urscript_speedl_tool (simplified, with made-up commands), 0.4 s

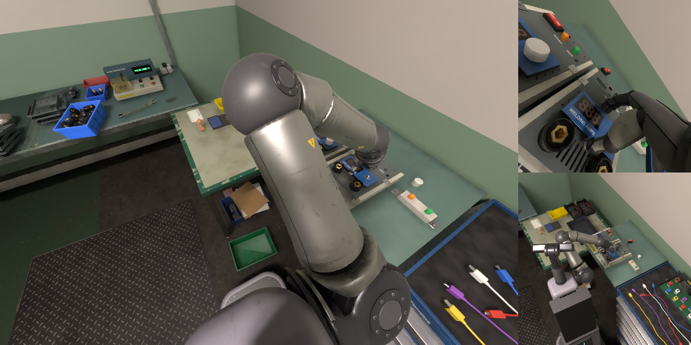R 319 438 334, 0 100 0, 88 0 48, 57, tips 12 5 104, 20 75 105, 5 75 105, -9 34 51. Base. Head -26 54. Camera 503, 0 81 59, 100 0 0

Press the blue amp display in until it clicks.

speedl(in_tool([-0.001, -0.001, 0.003, 0.00, 0.00, 0.00]), a=5)
rq_move(154)
set_thumb([0.000, 0.019, 0.000])
set_index([0.000, -0.032, 0.000])
set_middle([-0.001, -0.016, 0.001])
set_ring([0.000, 0.000, 0.000])
set_base([0.000, 0.000, 0.000])
set_head([0.00, 0.00])
